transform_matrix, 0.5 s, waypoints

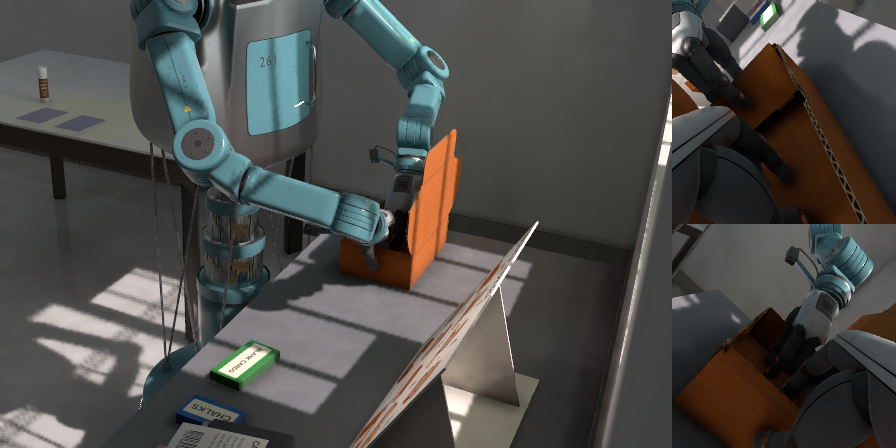R 466 -115 50, -7 34 -94, -20 92 34, 15, tips 15 26 124, 15 67 125, 6 44 71. L 429 11 19, 8 1 -100, -37 93 -2, 18, tips 15 -24 125, 15 -69 125, 6 -44 74. Base. Camera 1202 -1305 763, -52 74 -42, 80 59 5
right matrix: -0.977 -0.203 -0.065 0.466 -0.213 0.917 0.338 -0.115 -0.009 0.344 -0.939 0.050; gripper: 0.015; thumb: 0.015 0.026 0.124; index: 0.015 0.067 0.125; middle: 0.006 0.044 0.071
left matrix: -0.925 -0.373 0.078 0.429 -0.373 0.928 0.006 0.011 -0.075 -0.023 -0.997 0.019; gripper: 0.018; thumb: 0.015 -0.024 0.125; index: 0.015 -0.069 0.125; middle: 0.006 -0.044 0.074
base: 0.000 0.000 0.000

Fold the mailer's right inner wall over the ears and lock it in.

right matrix: -0.977 -0.199 -0.077 0.465 -0.214 0.908 0.360 -0.115 -0.002 0.368 -0.930 0.057; gripper: 0.000; thumb: 0.016 0.034 0.122; index: 0.016 0.059 0.123; middle: 0.006 0.045 0.066
left matrix: -0.925 -0.372 0.078 0.430 -0.373 0.928 -0.001 0.012 -0.072 -0.030 -0.997 0.009; gripper: 0.017; thumb: 0.016 -0.025 0.125; index: 0.015 -0.069 0.126; middle: 0.006 -0.043 0.073
